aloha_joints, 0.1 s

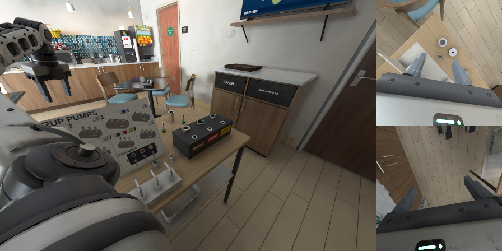R joints -6 137 42 99 -36 105 -142, 311 -257 445, 0 0 -100, 0 100 0, 110. L joints 50 121 -51 52 91 -99 -118, 43 776 310, -13 19 -97, 82 57 0, 62. Torso joints 384. Base. Head 48 32. Camera 100 66 478, 57 63 -54, 74 -67 0
[0.878, 2.110, -0.886, 0.906, 1.587, -1.722, -2.064, 0.56, -0.102, 2.391, 0.740, 1.725, -0.631, 1.839, -2.481, 1.00, 0.384, 0.000, 0.000, 0.000, 0.836, 0.566]

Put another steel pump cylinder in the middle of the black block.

[0.787, 1.991, -0.814, 0.657, 1.538, -1.644, -2.299, 0.56, -0.101, 2.390, 0.740, 1.725, -0.631, 1.840, -2.480, 1.00, 0.384, 0.000, 0.000, 0.000, 0.833, 0.566]
